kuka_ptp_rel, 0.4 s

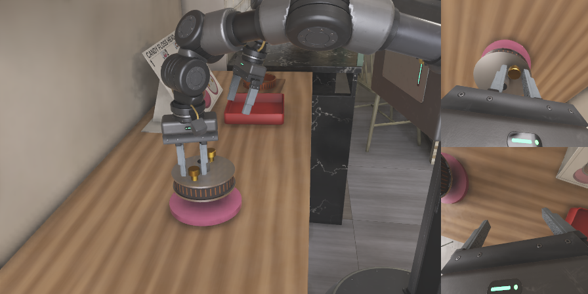R joints 115 25 -108 120 -69 -3 -10, 521 -143 147, 33 9 -94, 25 -97 0, 110. L joints 112 6 -130 62 -66 37 56, 653 170 124, 0 0 -100, 100 0 0, 33. Torso joints 705. Base. Camera 629 941 562, -4 -89 -45, -100 7 -5

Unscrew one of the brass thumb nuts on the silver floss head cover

R: PTP_REL {A1 -0.02, A2 -0.08, A3 -0.01, A4 -0.13, A5 0.00, A6 0.04, A7 -0.05}
L: PTP_REL {A1 0.21, A2 -0.32, A3 -0.91, A4 -0.19, A5 0.71, A6 0.78, A7 -50.88}
